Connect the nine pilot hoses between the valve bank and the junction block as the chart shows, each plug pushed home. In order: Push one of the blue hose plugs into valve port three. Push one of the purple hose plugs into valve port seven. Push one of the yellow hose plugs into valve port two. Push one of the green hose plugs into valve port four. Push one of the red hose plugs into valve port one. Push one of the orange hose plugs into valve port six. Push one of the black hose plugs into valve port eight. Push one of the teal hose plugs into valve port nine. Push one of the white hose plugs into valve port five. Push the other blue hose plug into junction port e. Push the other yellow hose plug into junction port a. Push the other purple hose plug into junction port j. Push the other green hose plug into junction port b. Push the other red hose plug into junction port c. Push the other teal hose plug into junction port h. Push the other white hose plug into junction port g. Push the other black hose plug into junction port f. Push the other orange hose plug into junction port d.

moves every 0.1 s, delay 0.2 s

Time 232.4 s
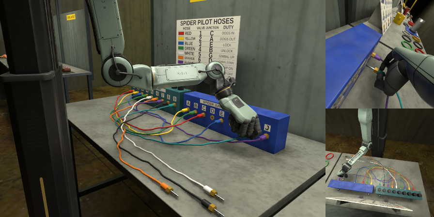C517 R573590458511598514559505420000t522545628i524575630m508554576r486551567e462527453

R503500502
hold
R500500500
hold
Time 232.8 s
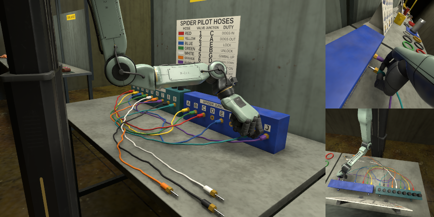C517 R575590459511598515559505420000t522545628i524575630m508554576r486551567e463527453

hold
R503500502t501508496
R506500504i501493497
R508500506
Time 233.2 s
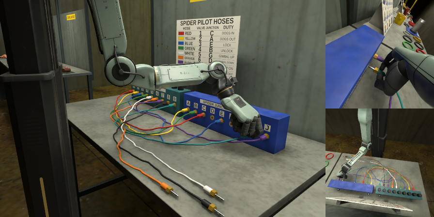C517 R575590459511598515559505420000t522545628i524575630m508554576r486551567e464527453

R509499507t501506498i501495498
R507499504500500500500t501502499i500498499
R503500499t501500500i500501500
R501499497t501499500
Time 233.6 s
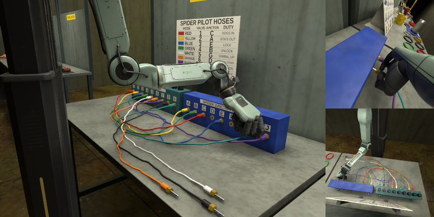C517 R577590461511598514559505419001t521545628i524575630m508554576r486551567e466526454

R500499496500501500500
R490499489
R479499482t501499500i500500501m499498514r500497512
R482501486i500496501
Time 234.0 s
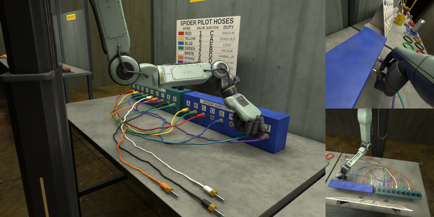C517 R576589459511598514559505419003t522543629i524576630m508554576r486551567e464527453

R493502494
R500502500i501495500m500501502
R502502501t500499500i501494500
R501501501i501494500
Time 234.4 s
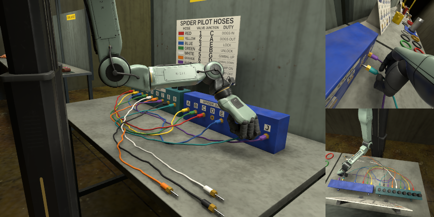C517 R571590455511598515558505419001t523542629i524572631m508552590r486548579e459527452

R499500501i501494500
Ri501494500
Rt500501500i500499499
Rt500506498i500495497m500500499r500500499
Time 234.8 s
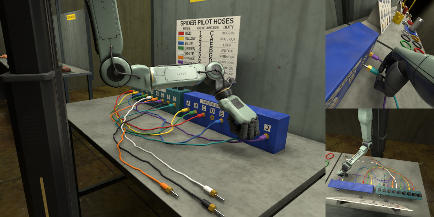C517 R571590455511598514558505419000t522541629i525565632m508553589r486548579e460527452

Rt501513494i502490493m500500496r500500497
R500500501t502514493i503487492r500500496
R503499503t501511495i501489494m500500496
R507499506t501512493i502488493m500500496r500500497
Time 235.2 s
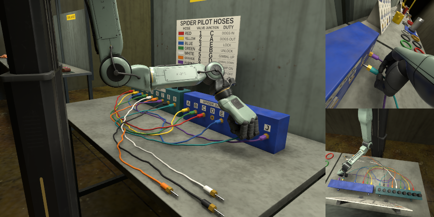C517 R571590455511598514558505419000t523545628i526563630m508553586r486549577e459527452

R510499507t502515492i503486492m500500496r500500497
R512499509t502517491i503484491m500500496r500501497
R512499510t503518490i504483489m500500496r500501497
R513498511m500500496r500501497
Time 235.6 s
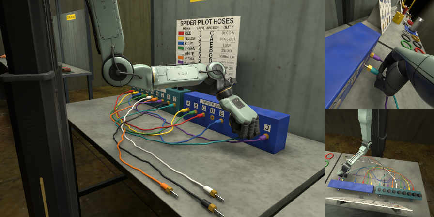C517 R574590456511598514558505419000t522546628i525563630m508553580r486549572e462527453

R515499513t503518489i504482489r500501497
R515499513m500501498r500501497
R512499511m500501498r500501498
Rr500501499
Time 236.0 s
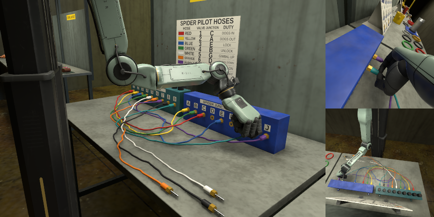C517 R576590458511598514557505418000t522546628i525563630m508553577r486550569e466526454

R510499510
hold
R510499509t504518489
R505499505t503513492i503487491m500500502r500499502
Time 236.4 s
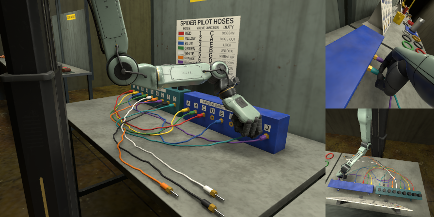C517 R576590458511598514557506418000t521546629i525564631m508554575r486551568e466526454

R499500501t502501497i500501497m500500505r500499506
R498500501t501491500i498512499m500497510r500499506
R499500501t501489501i498513500m500499507r500499507
R499498499t500489502i498512501m500500504r500499506
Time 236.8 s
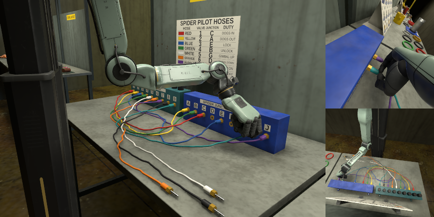C517 R575590459511598515559505419001t522541628i524572630m508552583r486550574e464527453

R499495497t500496501i499504501m500500503r500499505
R499491498m500500505
R499488499i500498500
R495482496500503500500
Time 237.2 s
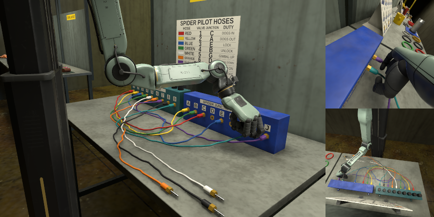C517 R575587458511598514559505419011t522535629i523579631m508552589r486549580e463527453

R490477491500507501500
R485481483501512501500
R482488476502516501500
R480495473502518502500
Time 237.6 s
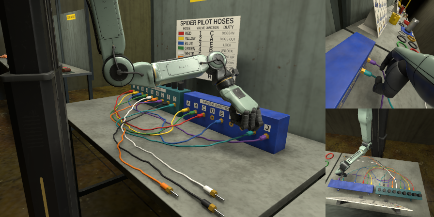C517 R571579454512598514550506414011t522535629i523578631m508552590r486549580e461527452

R479500473502519503500
R480503472501519502500
R481503472500518502500
R480503472500518502500
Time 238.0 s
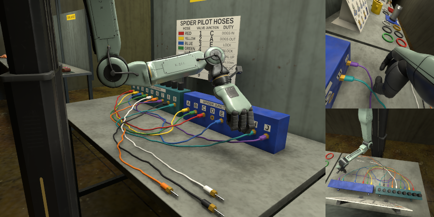C517 R562578442514598514524510403011t522535629i523578631m508552590r486549580e457527451

R480503473500519501500
R480504473500519501500
R481503474500518502500
R481503473500518502500
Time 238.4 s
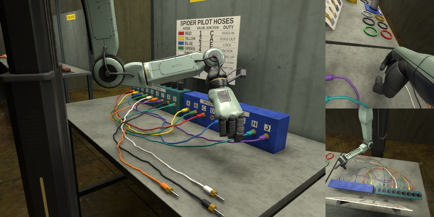C517 R553580430516598511496511401011t522535629i523578631m508552590r486549580e455528450

R481503473499519501500
R481503474498518501500
R480502474498518501500
R480503474499519502500
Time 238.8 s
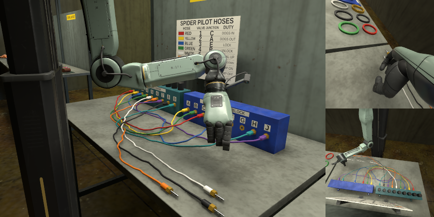C517 R544581418517598506469511406011t522535629i523578631m508552590r486549580e454528450

R481503474499518502500
R482502474498518501500
R482503474497518501500
R483508476498518502500
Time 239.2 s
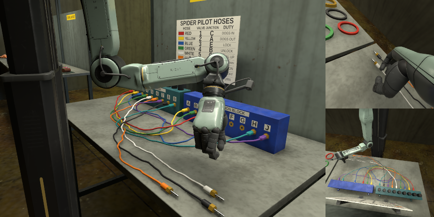C517 R535582406516599500443509418011t522535629i523578631m508552590r486549580e455527449

R485514480498518502500
R490520487498515501500
R495522494499511501500
R498514499
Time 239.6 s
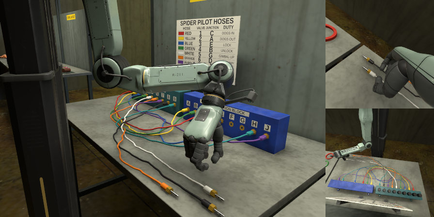C517 R528589397513599493423506437011t522535629i523578631m508552590r486549580e459527448

hold
R500500501500500500500
hold
R500501499
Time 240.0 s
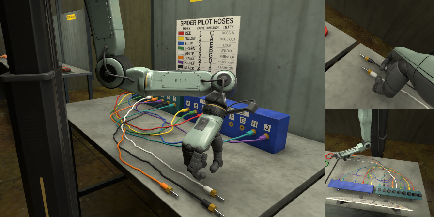C517 R528592397513599492421505439011t522535629i523578631m508552590r486549580e460527447

R501506495500501500500
R501512492500502500500
R501517491500502500500
R501520492
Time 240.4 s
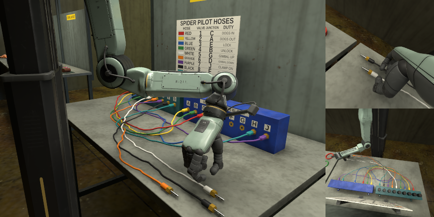C517 R528595395513599492420506440011t522535629i523578631m508552590r486549580e462527447

R501518496
R500514499i500498500
R500508500499501500500t500504500i501495500
Ri501495500
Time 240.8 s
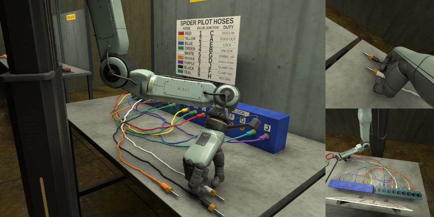C517 R529602393512599492419505441011t522535629i523577631m508552590r486549580e464527446

R500500500t500504500i501495500
Ri500495500
Rt500499499i500498499
Rt501504497i501494497m500500497r500500498
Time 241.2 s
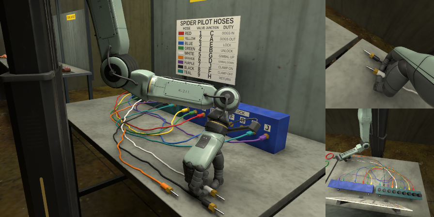C517 R529603393512599491419505442005t522538630i524572631m508552590r486549580e464527446

R500501500501501499500t501509495i502491495m500499496r500500496
Rt501510496i502490496m500500496
R500500500500500500500m500500496r500500497
Rt501508497i501492496m500500496r500500497
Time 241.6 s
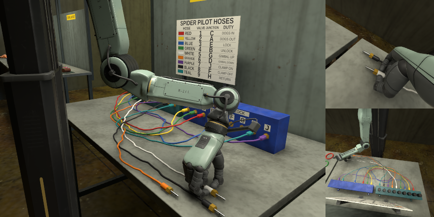C517 R529603393513599492418506442003t522539628i525570630m508552585r486549576e464527446

R500500500t501506498i501495498m500500496r500500497
R500499500t500504499i500497499r500501497
R500497500
R500493500m500501501r500501500
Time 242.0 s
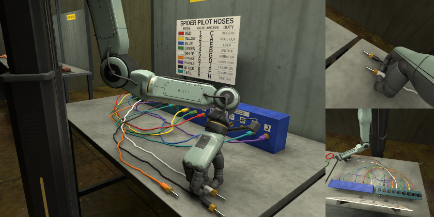C517 R529603393513599492419506442003t522539629i525570631m508552581r486549572e464527446

R500490500i501496498r500500501
R500484500t501505499i501495498
R500478500500499500500t501505498i501494497
R500484500t501506497m500500499
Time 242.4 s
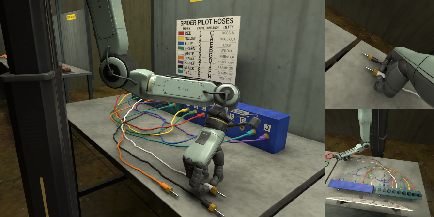C517 R529597393513599492419506442002t522540629i524570631m508553582r486550573e463527446

Rt501507497i501493497r500500499
R500500500
Rt501508497i502492496m500500498r500501498
hold
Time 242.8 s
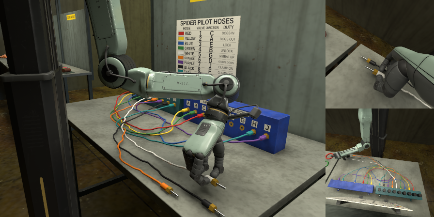C517 R528594393513599492419506441002t522540629i524569631m508553581r487550572e463527446

R500491501500498500500t501509496i502491495m500501498r500501498
R501479502500494500500
R504475508500489500500t500510495i501489494m500501498r500501498
R508479518501485500500
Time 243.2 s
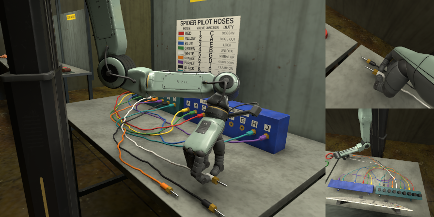C517 R529590393513599493422506438002t523540629i525570631m508554579r486551570e461527447

R510487525501482500500
R511495528501481500500
R511498530501482500500m500500499r500500499
R511498530502482500500
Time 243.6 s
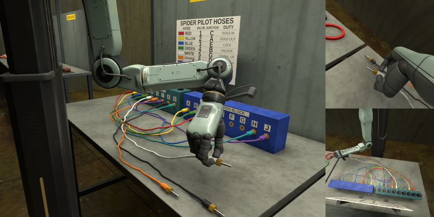C517 R533583403514599497440506420003t522540629i524569631m508554577r486552568e456527449

R511498529502482500500
R511499529502482500500
R512498530501481500500
R511497530501481500500
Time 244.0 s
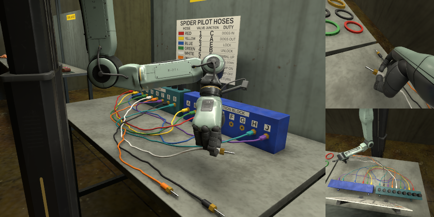C517 R539582418514599503467507406003t522540629i524569631m508554576r486552568e452528450

R511498530501482499500
R511498529501482499500
R512498529501482500500
R512498530500482500500
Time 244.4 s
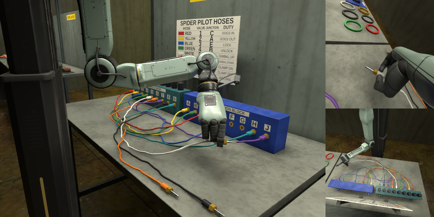C517 R543581430513599506492507401003t522540629i524569631m508554576r486552567e449528450

R512498530500481500500
R511498530500481500500
R511497530500482499500
R512497530500482499500
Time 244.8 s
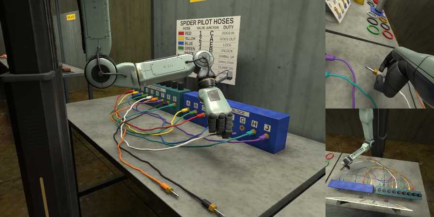C517 R549581443509599509520507402003t522540629i524569631m508554576r486552567e449528450

R513502529500482500500
R514510528500482500500
R513516522500484499500
R511520515500488499500
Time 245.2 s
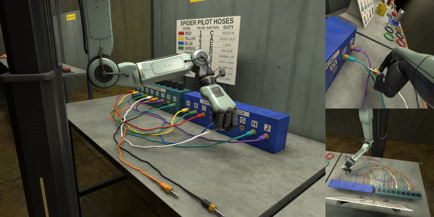C517 R554582456507599510546505411003t522540629i524569631m508554576r486552567e450528450

R506516507501493500500
R502507502
hold
hold
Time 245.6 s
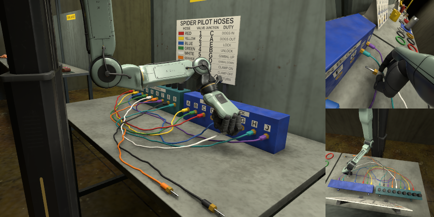C517 R557588461506599511556506418003t522540629i524569631m508554576r486552567e452528451

R501500500
R505501503500500499500
R509502506
R512502509
R513502511500501499500
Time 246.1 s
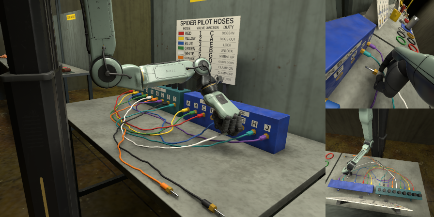C517 R559589461507599511556505417003t522540629i524569631m508554576r486552567e453528451

R513501510
R510500507
R508500506
R507500505
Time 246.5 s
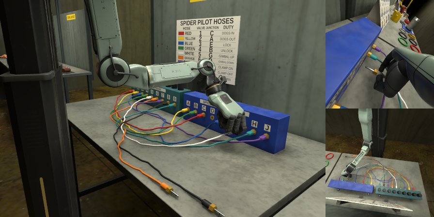C517 R565589465508599511555505417003t522540629i524569631m508554576r486552567e459527453

R506500505
R505499504
R503499502
hold
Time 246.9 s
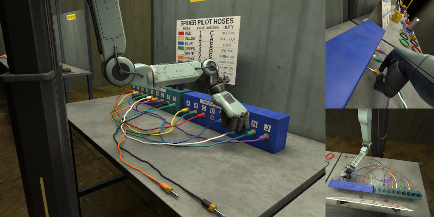C517 R568589468508599511555505417003t522540629i524569631m508554576r486552567e462527455

R500500500
hold
R501500500
R503500502t501509496i502490495m500500499
R506500504t501508496
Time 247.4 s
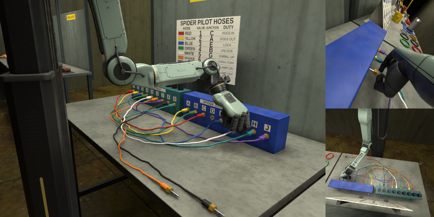C517 R568589468508599511556505417003t522540629i524569631m508554576r486552567e463527455

R508500506i502491495
R509499506t501506497i502493496
R505499504t501502499i500498499
R501500501t501500500i499500500
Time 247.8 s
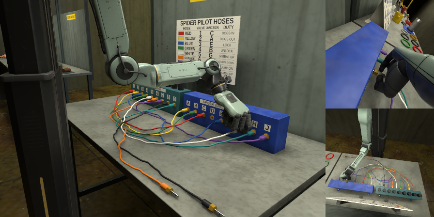C517 R571589470508599511555505417003t520540629i525569631m508554575r486552567e465526456

R499499501t501499500i499501500
R497498498i500501500
R486500490502498498500t501499500i500502500
R477501483503496496500t501503500i500499499m500498514r500497512
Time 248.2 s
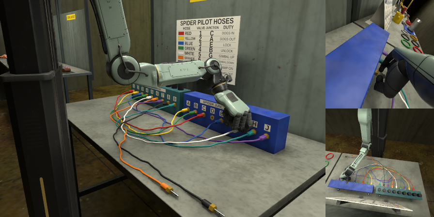C517 R570589470508599511556505417004t521539629i524570631m508554575r486552567e465526456

R483502487t501508497i501492496m500498513r500497511
R494502495501499499500t502515494i503486493m500500506r500499505
Rt500501501i500499501m500501503r500500503
R502502501t500497502i500502502
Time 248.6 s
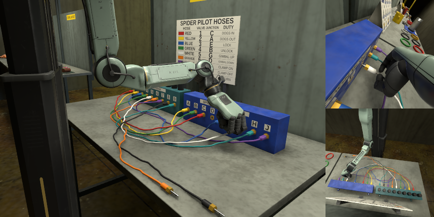C517 R564589465511598514559505419000t523545627i525564628m508552587r487549577e455528452

R501501502t500505498i500495498m500500501r500500501
Rt502514493i503487492m500500496r500500496
R499499501t502517491i503484491
Rt503517491m500500496r500500496
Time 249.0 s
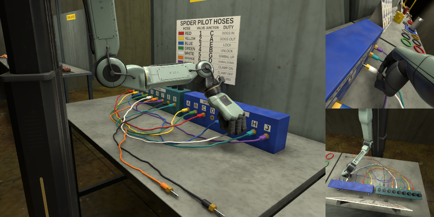C517 R564590466511598514559505419000t522545628i525565629m508553587r487549578e455527452

Ri504483490m500500496r500500497
Rt503518490m500500496r500500497
Rm500500496r500501497
R503501503i504483489m500500496r500501497
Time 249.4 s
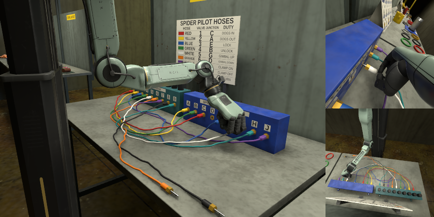C517 R564590466511598514559505419000t522545628i525564630m508553582r487549573e455527452

R507501505m500500497r500501497
R509500507m500501497r500501497
R511499509r500501498
R513500510r500502499
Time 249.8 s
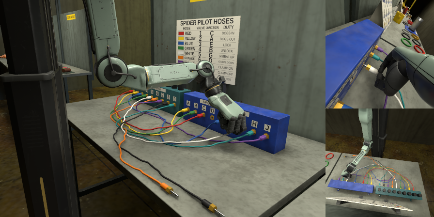C517 R565590466511598514559505419000t522546628i525564630m508553577r487550569e457527452

R515500512r500501499
R516499512
R515499511
R513500510
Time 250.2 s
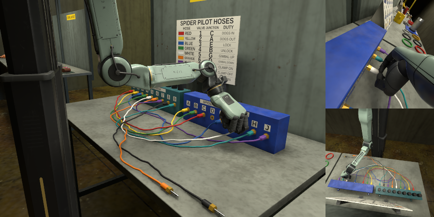C517 R568590468511598514558505419000t522546628i525564630m508554576r487552567e460527454

R512499510t503518490
hold
hold
Ri504482489
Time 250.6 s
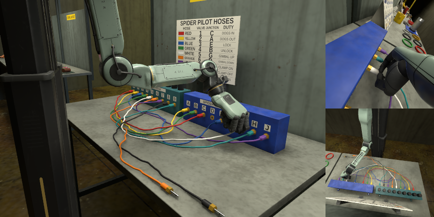C517 R568590468511598514558505419000t522546628i525564630m508554576r487552567e461527454

R511499509
R505499505t502511493i502489493m500500503r500499503
R500500501t501499498i500503498m500498508r500499506
R500500501t501490500i499512500m500499508r500497511
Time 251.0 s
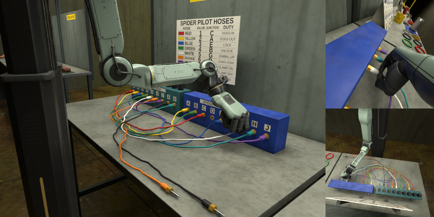C517 R567590468511598514558505419000t522546628i525564631m508554577r487551568e460527454

R501500501t501488502i499513501
R500498500t500490502i498510501m500500503r500499506
R498495498t500497500i499503500m499500505
R498491498
